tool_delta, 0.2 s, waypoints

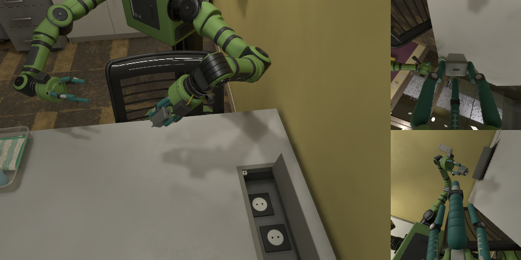R -381 604 666, 93 -14 -34, -19 61 -77, 60. L -111 586 550, -65 76 11, 56 56 -60, 46. Camera 1578, -2 77 64, 100 3 0

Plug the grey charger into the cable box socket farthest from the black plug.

R500500501500500500500 L520552473486494537490
